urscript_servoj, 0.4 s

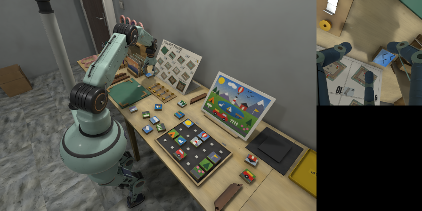R joints -36 55 65 1 53 -61, 505 399 81, -2 9 -100, -10 99 9, 70, tips 0 -43 146, 37 21 147, -37 21 147. Torso joints 295. Base. Camera -41 -633 805, 37 63 -69, 85 -53 -4
servoj([-0.6219, 0.9551, 1.1272, 0.0186, 0.9299, -1.0612])
rq_move(130)
set_thumb([0.000, -0.043, 0.146])
set_index([0.037, 0.021, 0.147])
set_middle([-0.037, 0.021, 0.147])
set_torso([0.295])
set_base([0.000, 0.000, 0.0000])

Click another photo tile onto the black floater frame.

servoj([-0.6605, 1.0738, 0.8827, 0.0191, 1.0462, -1.1272])
rq_move(129)
set_index([0.038, 0.021, 0.147])
set_middle([-0.038, 0.022, 0.147])
set_base([0.000, 0.000, -0.0001])
